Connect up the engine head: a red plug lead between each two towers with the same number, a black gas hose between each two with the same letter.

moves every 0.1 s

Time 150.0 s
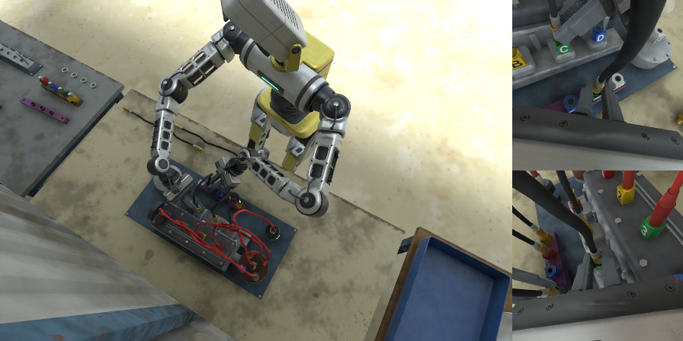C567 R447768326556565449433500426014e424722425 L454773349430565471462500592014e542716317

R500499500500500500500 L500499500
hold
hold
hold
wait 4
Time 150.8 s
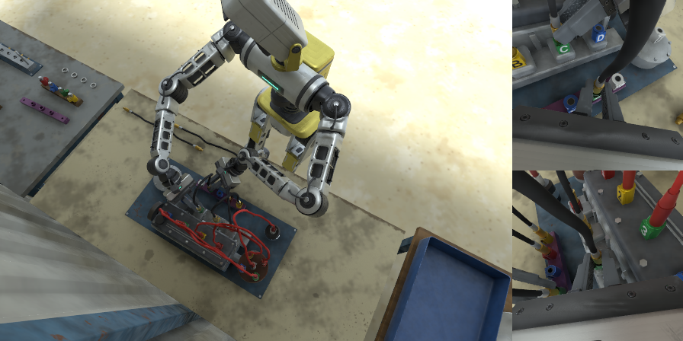C567 R447768326556565449433500426014e424722425 L454773349430566471462500592014e542716317

R500500500500500500510 L500500500500500500510
R500500500500500500508 L500500500500500500508
hold
R496497504 L506496502500500499500
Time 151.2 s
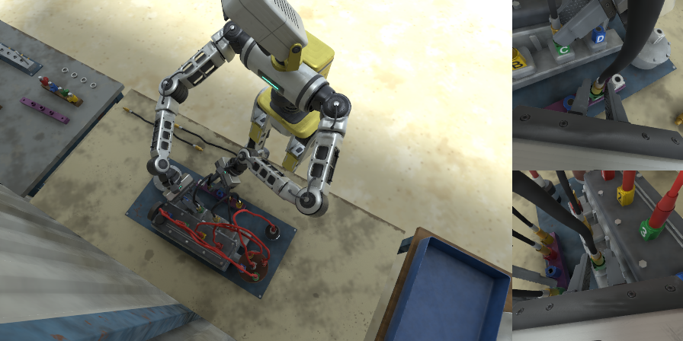C567 R447768326556565449433500426022e424722425 L454773349430565471462500592022e542715317

R491489510501500501500 L513489505500501498500
R485482517503500504500 L519482509501503496500
R482480522506499507538 L523480511503506491538
R481480525509498510500 L523481511504508487500
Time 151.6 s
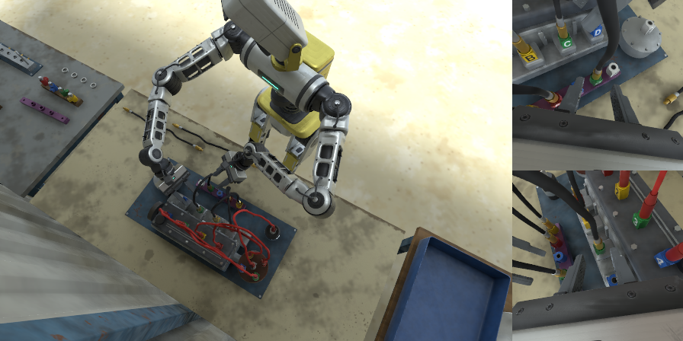C567 R440760334551572454434499425055e419716430 L463765353435573477468501595058e546710315

R483484528511498511500 L520485511505509486500e505469496
R486488530511498512500 L517490511505510485500
R488490532510498512500e490476513 L515493510504510484500
R489492533510498512500e491476515 L514494510503510484500
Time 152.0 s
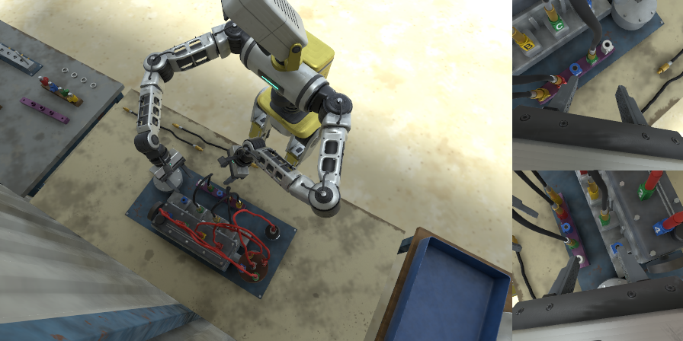C567 R434754347538587467436499423060e414706436 L470760358451587491482500598060e548697313

R489495534511498512500e493479513 L513496510502510483500
R489497535511498512500e494482514 L513499510502511483500
R489497535510498512500 L512500510502511484500
R490499535510498512500 L512500510501510484500
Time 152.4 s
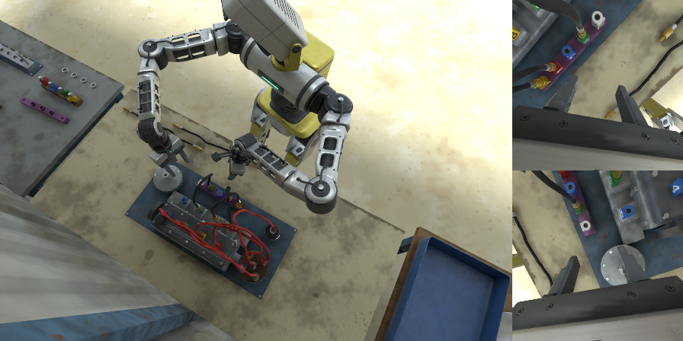C567 R429753362521596482438499422060e411697443 L476760362473596500499500600060e543691315

R491501535510498513500 L512501510500510484500
R490502536510498513500 L512502510499510484500
R490503536510498512500 L512503509498510484500
R490505536510498512500 L512503509498510484500
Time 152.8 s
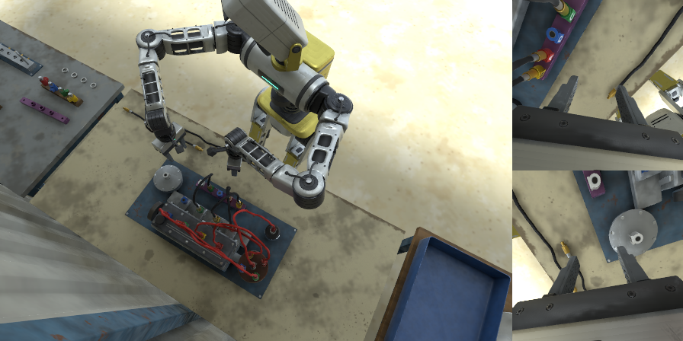C567 R425754378503600497440499420060e409693449 L481760366497600500514500599060e535688318

R490506536510498513500e499490510 L512504509497510484500
R490507536510499513500 L512505510496510484500
R490509535510499513500 L512506510496510484500
R490510536510498513500 L512507509496510484500
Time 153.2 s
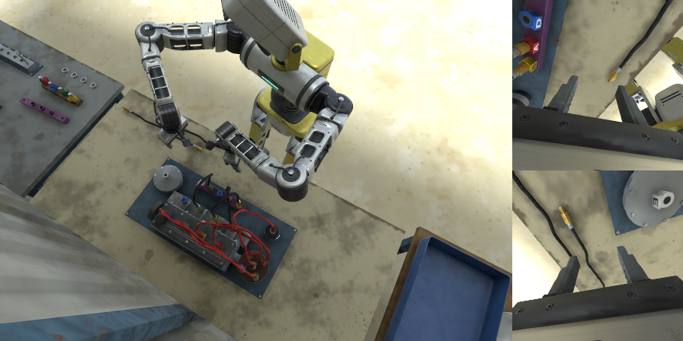C567 R420757394483598511442499418060e409690454 L486763370520598494529500596060e524688323

R490511535510498513500 L511507509495510485500
R490512535509498513500 L511507509494510486500
R491513536509498513500 L511508509494511486500
R491514536509499513500e499501507 L512509509493511485500
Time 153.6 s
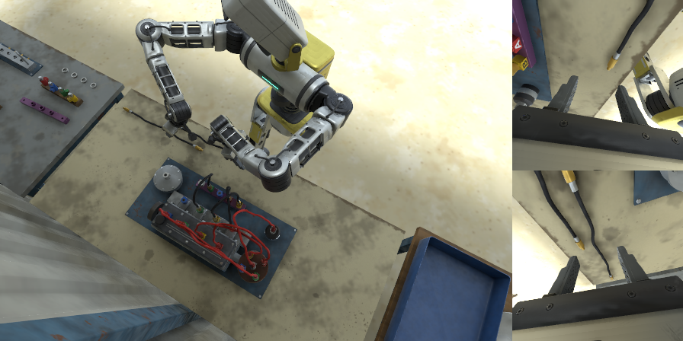C567 R416763409463590523445499417060e408691459 L491766374539590481544500590060e513691331

R490516536509499513500 L512510509492510486500
R490517534509498512500 L511511509493509487500
R492517531508498511500 L510511509493508489500
R494514525506499509500 L507509507494507492500
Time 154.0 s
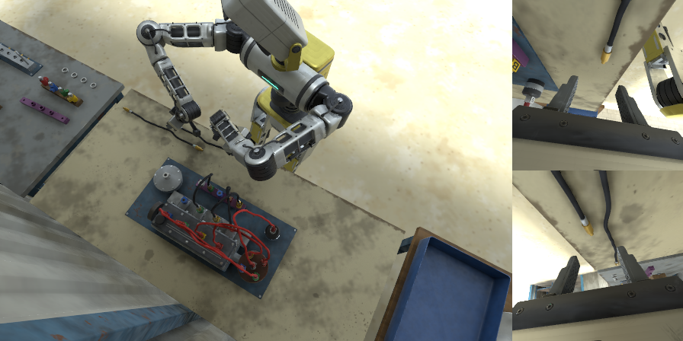C567 R412770423447579532447500415060e408694461 L496770378551578465556500583060e503696341

R495511518504500506500 L505506504496505494500
R497507510502500503500 L503504502
L501502501500501499500
hold
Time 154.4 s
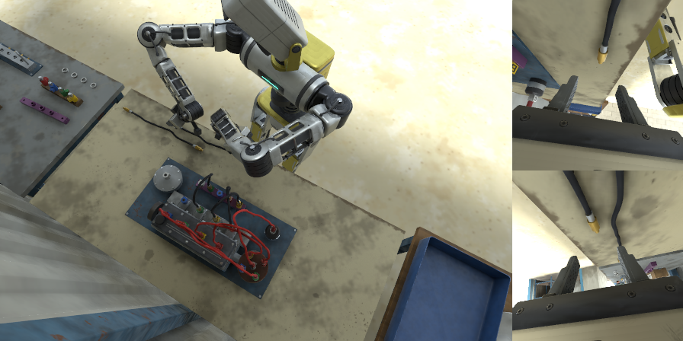C567 R411772427444576534447499415060e408696462 L497772379553575462559500581060e500698345

L500500500
R500500500500500500465 L500500500500500500465
R500504499501499500500 L500503500500499500500
R501509498501497500500 L500509500499497500500
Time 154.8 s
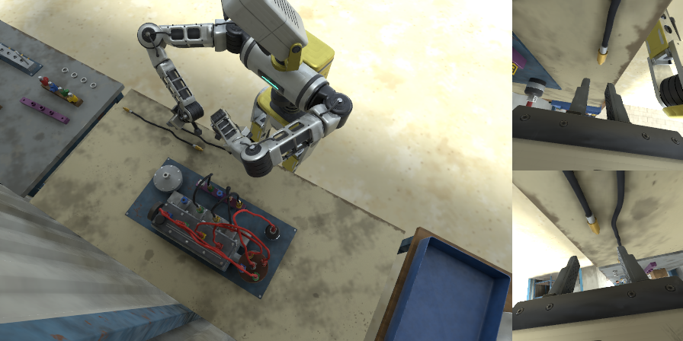C567 R411773427444575534448500415060e408696461 L497773379554575462558500582025e500699345

R501514497500496500500 L500515499499496501500
R501517497500496500500 L500518499500497501500e499508502
R501519498500496500500 L500520500501497500500
R501520499 L500520500
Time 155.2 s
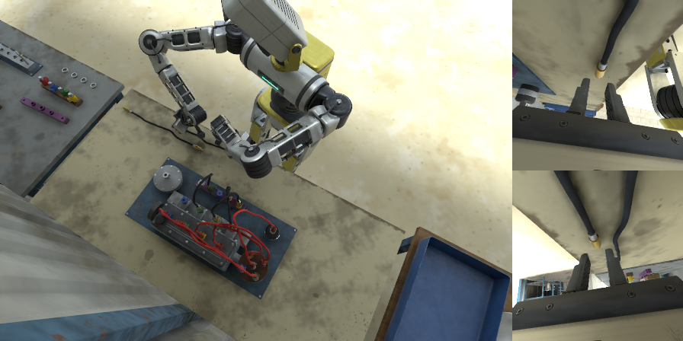C567 R411781426442575531453500412025e408700458 L497781379556575465554500584025e500703345

R500518499500499500500e501507492 L500518500500499500500
R500515499 L500515500
R500510500 L500511500
R500507501 L500508500
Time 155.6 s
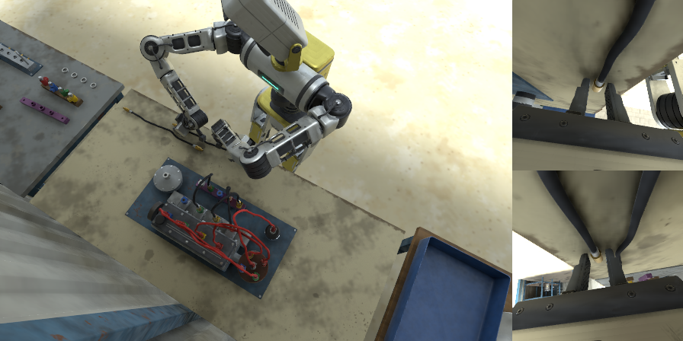C567 R411787426442575531453500411025e408703456 L497787379556575465553500585025e499707347

R500504500 L500504500
hold
hold
R500502500500500499475 L500502500500500500475
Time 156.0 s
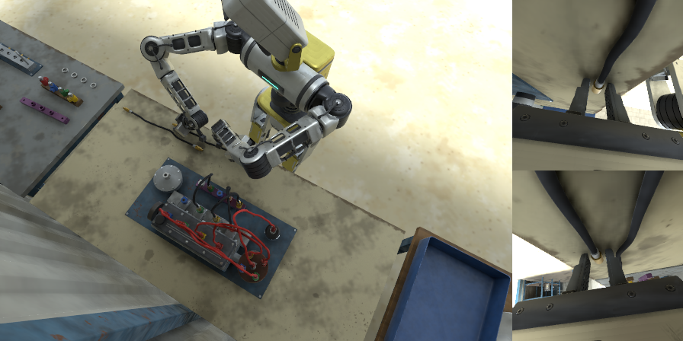C567 R411787426441575531453500411021e408704456 L497787379556575465553500585025e499708347

hold
L500502500500500501500
hold
hold
hold
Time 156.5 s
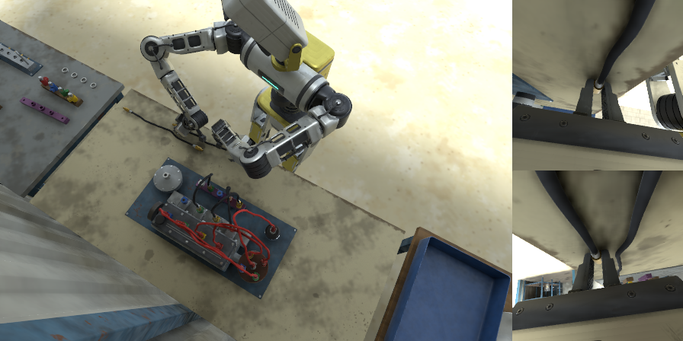C567 R411787425442575531453500411014e408704456 L497787379556575465553500585014e499708347

R502493500499500497500 L500493500502499503500
R503483498497500494500 L500483500504498506500
R505471495495500491500 L499472500506497510500
R507466494494501489500 L499467500507496512500
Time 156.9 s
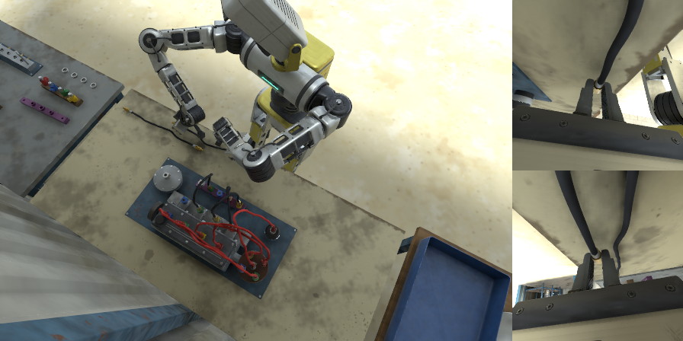C567 R413780425448581528454500411014e408699462 L497780379549582470551500586014e503702341

R507465492493501487500 L498465500508495513500
R508466490493501486500 L498466499508494514500e526471474
R509469488492501486500 L497468498508494515500e529473475
R508471486492502486500 L496471497507493515500e529478479
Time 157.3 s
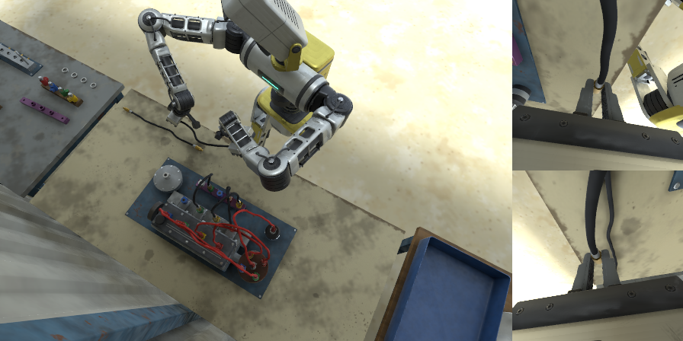C567 R416766420466592519452500412014e408691473 L496766379532593484544500590014e514690330

R508474485492502485500 L495474496507492515500
R508476484492502485500 L495475495506492515500
R509478482492502486500 L495477494506492514500
R508479480492502486500 L494479493505491514500
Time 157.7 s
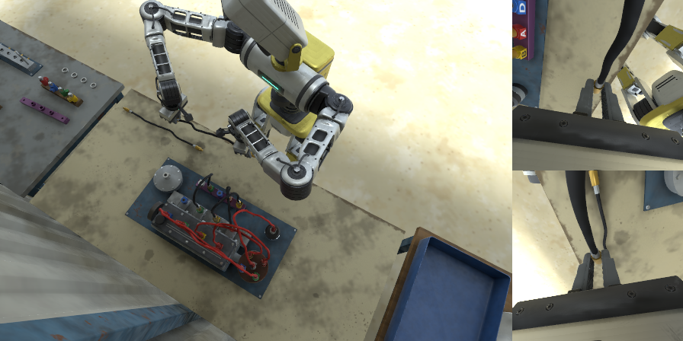C567 R419756414485598509450500413014e409688478 L494756377513599494534501594014e528683322

R508481477491502485500e501494501 L492481491504491515500
R508482475491502485500 L490482491504490515500
R508483473491503486500 L489483489503489514500
R508486470490503486500 L488484488503489514500
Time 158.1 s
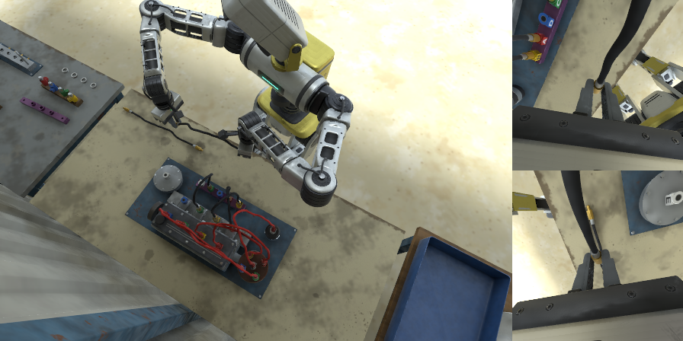C567 R423747404507600496447501415014e409687477 L490747373491600501520500598014e541681317

R508488467490503486500 L487486486502489513500
R508489465491503486500 L485487485501488513500
R507491462491503487500 L484489484500487513500
R507493460490503487500 L483492483500486513500e513499498
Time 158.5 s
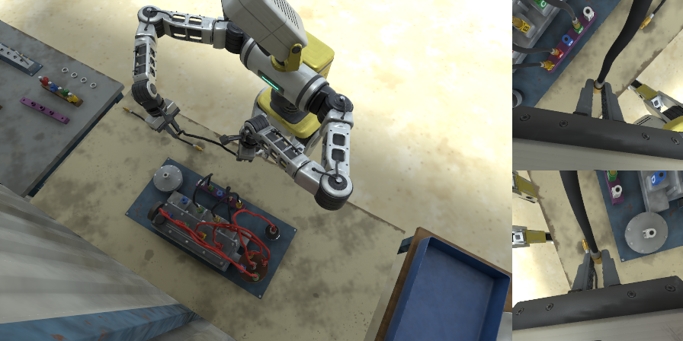C567 R427742387530593480443501418014e408689470 L483741366469595499499500600014e550681315

R506495459491503488500 L483494482499486512500
R505496458491503489500 L483495482499486511500
R505498457492503490500e500509473 L483497483498486511500
R505500458492503490500e501509471 L483499482497486512500
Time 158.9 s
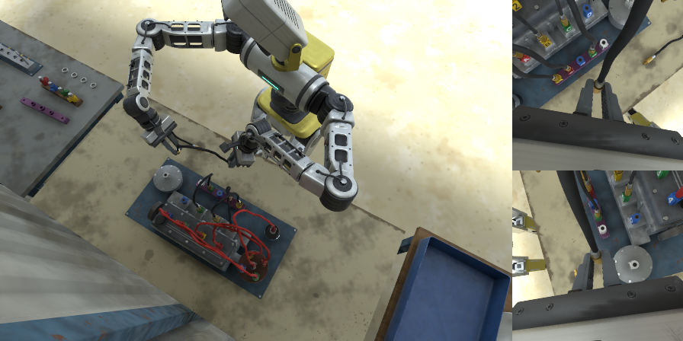C567 R429740369544584467440501420014e408693459 L476738358454588490478500598014e553682314

R505502458492503491500e503509473 L483502483497487512500
R504505459493504492500 L484505483496487511500
R503508459494504493500 L485510483495486510500
R502513461494503493500 L486517483495485510500e483515500
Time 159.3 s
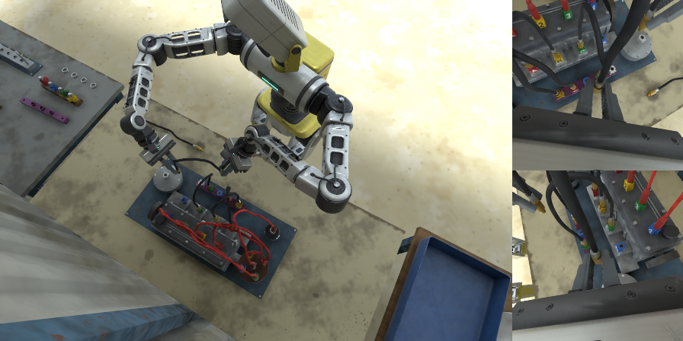C567 R431742351552573457436501423014e410698446 L469741351444579474458500591014e549686314

R501523464494503494500 L488530484495486510500e481523501
R500530468495503496500 L490538486494488510500e482530501
R499532476497502498500 L493540490495490508500
R499529485499501499500 L496536494497493505500
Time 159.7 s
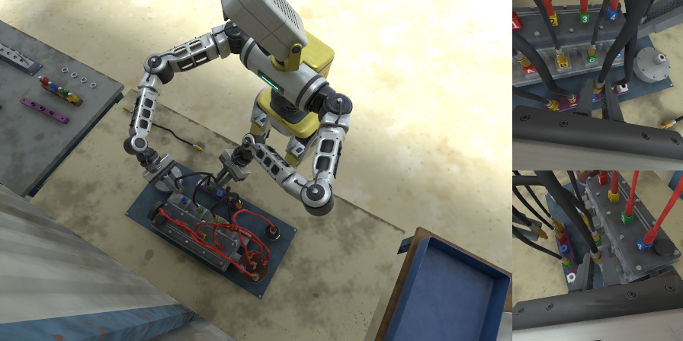C567 R432753337556566450433500425014e414707435 L464756345440568457442500581014e542698315

R499522493 L499528497498496503500
R499514497 L500519498e495511503
R499507499 L500509499e497503502
L500502500500500500500
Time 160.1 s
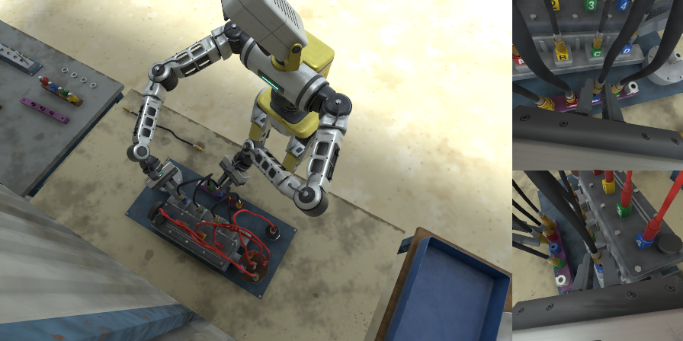C567 R431760335556566450433500426014e417712432 L464765344440566454439500579014e539705316

hold
hold
R500504501499501500500 L499505500
R500508501 L498511500
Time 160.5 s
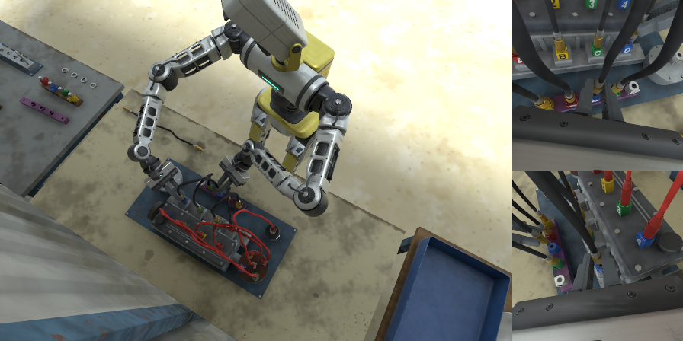C567 R431761335555566449432500426014e416712432 L464766344440566454439500579014e539705316

R500510501 L499512500
R501510500 L500510500
R501511500 L501510500500500499500
R500511500501500500500 L500510500
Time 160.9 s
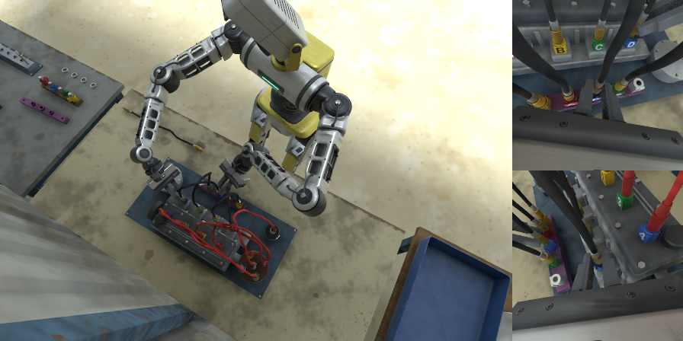C567 R431765335555566449432500426014e417715432 L464770344440566454439500579014e539708317

R500508501 L500508499
hold
R500507501
L500504499
R500508501 L500505499
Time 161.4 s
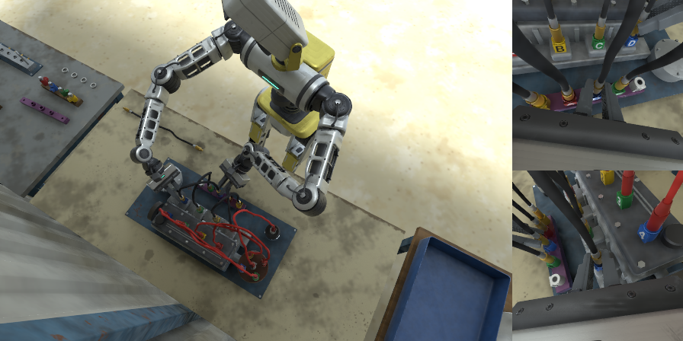C567 R431766335556565448432500426014e418715432 L464771344440565454439500579014e539709317

R500513501 L501510499501500498500
R500520502503500501500 L501515498502500497500e499503501
R500526503505500501500 L502521498502500496500e497504502
R500531503 L502525498503500495500
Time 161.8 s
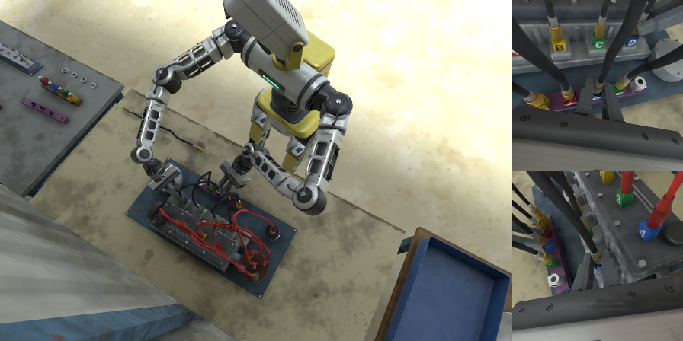C567 R431767335556565448432500427014e418716431 L464772344440565453439500579014e538710317

R500531503 L502524497
R499528504506499502500
hold
hold
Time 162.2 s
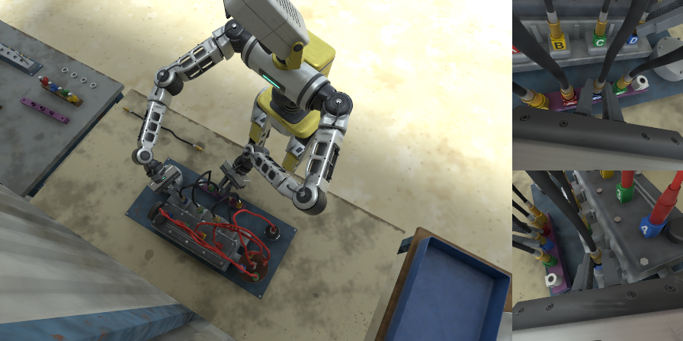C567 R431769335556565448432500427014e419718430 L464773344440565453439500579014e538710317

L503520498
hold
R499521503 L502518498
R500510502503499501500 L501509499502499497500
R500500500500499501500 L500500500501500499500
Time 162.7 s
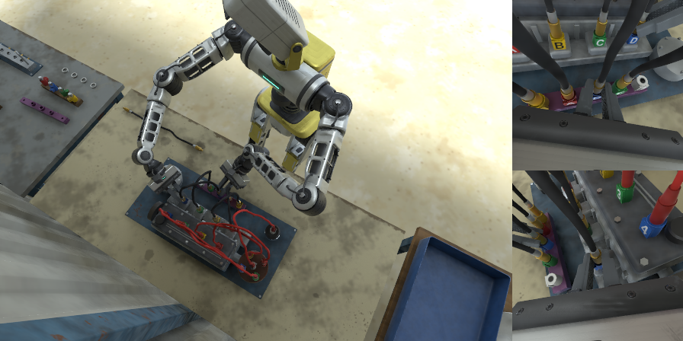C567 R431769335556565448432500427014e419718431 L464773344440565453439500579014e539711317

R500497500e497494503 L500498500500500499500
L500497500
L500497500500500500500
hold
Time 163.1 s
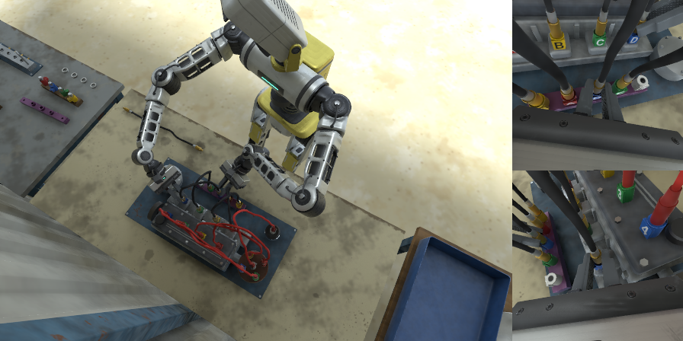C567 R431769335556565449433500426014e418717431 L464773344440566454439500579014e539711317

R500499500 L500499500500500500500
hold
hold
hold
R500499501500500500510 L501500501500500500510
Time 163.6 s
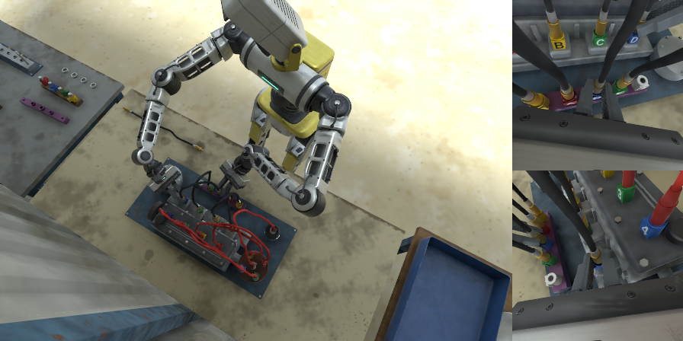C567 R431769335556565449433500426014e418716431 L464773344440566454439500579014e539710317

R500499500500500500508 L500500501500500500508
R500501501 L501500501
hold
R500502501
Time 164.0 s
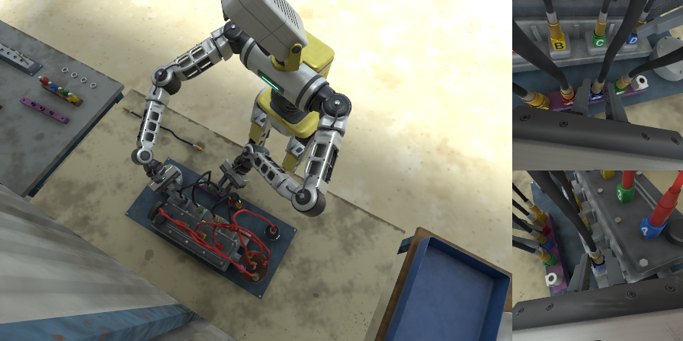C567 R431768335556565449433500426022e418716431 L464773344440566454439500579022e539710317

R496495504 L505495503
R490487509501500501500 L510488508500501499500
R482481515503498504500 L515482512503503496500
R477479520506495507500 L519481515506505492500
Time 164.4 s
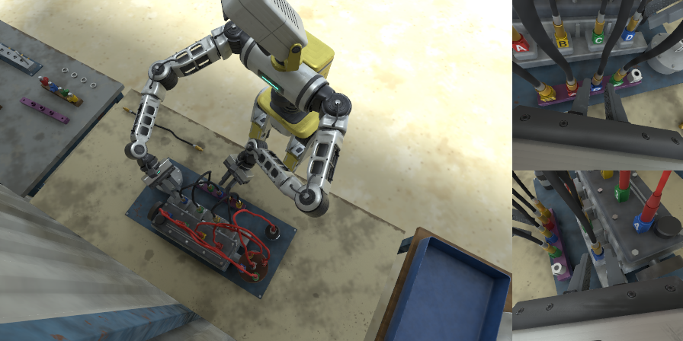C567 R426762340554569452434499425022e416713434 L469767348442570458441500581022e541708316

R474482520509493510500 L518483515507507489500e510475494
R472486519510493512538 L514487512508509488538
R471490518510492513500 L510490510508509487500
R471492518510492513500 L509494509507509486500
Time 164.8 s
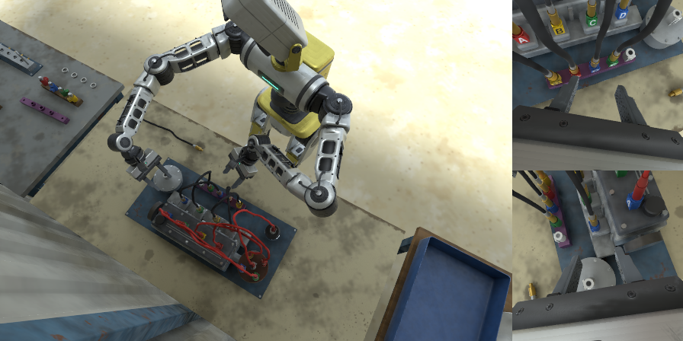C567 R414756348545584469443500418060e415704433 L475762353452583473452500588060e545698314

R471494517509492513500e504482490 L507496508507509485500
R471496515508492514500e505483489 L505497507507509485500e501491500
R472498513508492514500 L504497507507509486500e495487503
R474500512508493514500 L505499506506509485500
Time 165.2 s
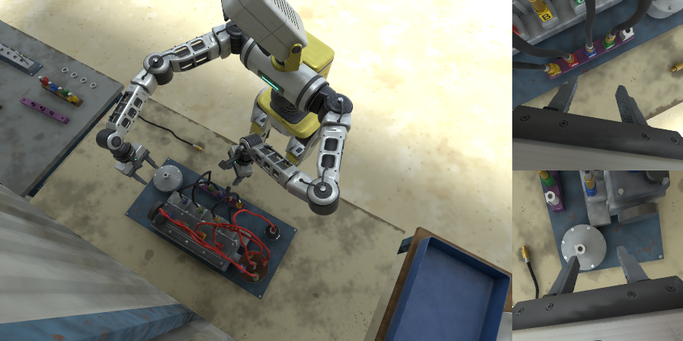C567 R401755354529594484454500411060e417697428 L477760356468594488465500594060e545692314

R475501511508493515500 L505499506505509485500
R477502509507492515500 L505499506505509485500
R479503507506492515500 L504499506504509485500
R481504505506493515500 L504500506503509484500
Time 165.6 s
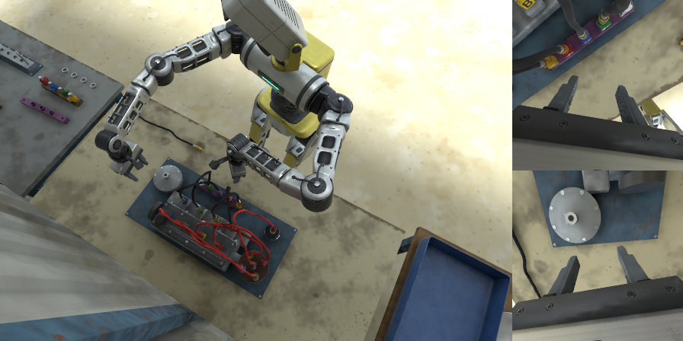C567 R392756358511599495463499407060e419695425 L479760358487599496477500597060e540689316

R482505503506493515500 L504500506503509484500
R483506502505492515500 L505499506503509485500
R484507501504492516500 L505499506502509485500
R485508501504492516500 L504500506501509484500
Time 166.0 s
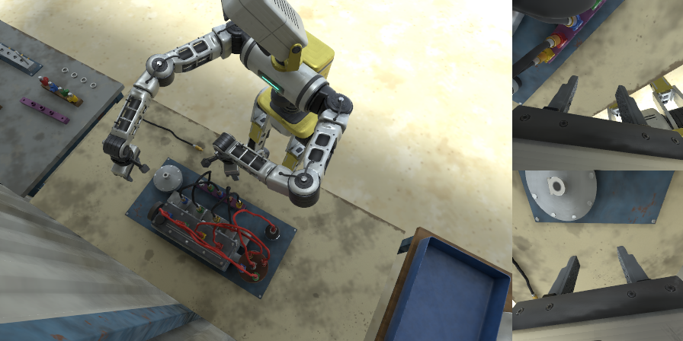C567 R384758359485599503475499403060e420694423 L481759361513599501492500600060e532688319

R485509500504493516500 L504500506500509484500
R486510499503493515500 L504500505500509484500
R486511498503492516500 L504501505500509484500
R486512498503492516500e503499497 L504501506499509485500
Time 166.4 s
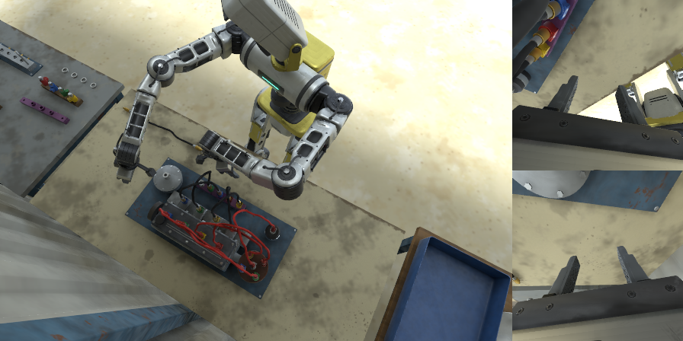C567 R378763358461592505487500401060e421694422 L482759364536593498506500600060e521690324

R486514497502493516500 L504500506498509485500
R486514497501493516500 L504500505498509485500
R487514497501493514500e500512500 L503501505498508486500e479501518
R489514496500493513500e500514500 L503502505498507488500e480497519
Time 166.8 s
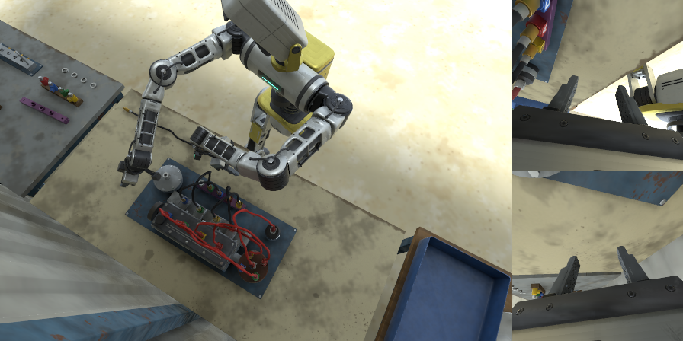C567 R372769357442581501498500400060e422696421 L484760366555583489519500598060e511692332

R491512497500495510500e501513499 L502501504498506491500e485495516
R494509497500497506500e501510499 L502500502498504494500e488498512
R497504498500499503500 L501500501499502497500
hold
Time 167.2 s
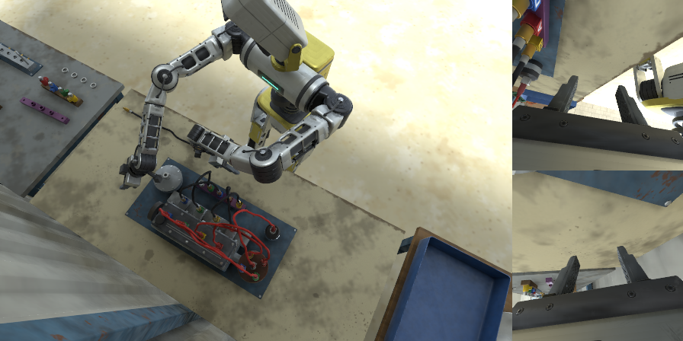C567 R370772356435576499502500400060e422701420 L485760367561578485524500597060e506690337

hold
hold
B500500494
B500500482
B500500468
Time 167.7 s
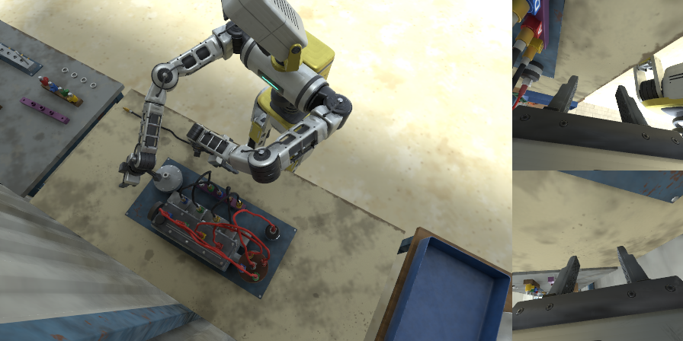C567 R369772358435576500500500400060e422701423 L484760367560578484525500597060e504691337

R499500502 B500500455
R499500502 L499500500 B500500444
B500500435
R499500501 B500500429
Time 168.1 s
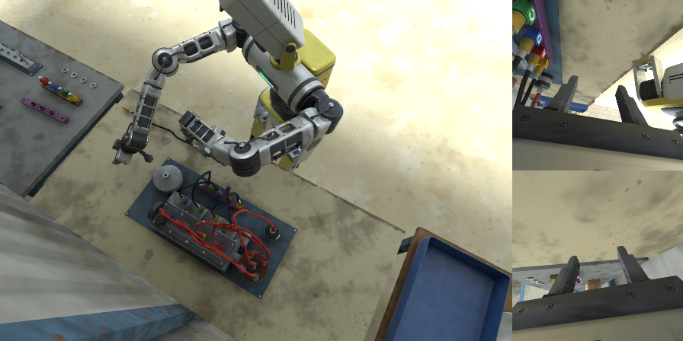C567 R359772383436576509486500401060e421701441 L474760375557578476539500592060e489691343

L500500501 B500500427
B500500428
B500500432
B500500439
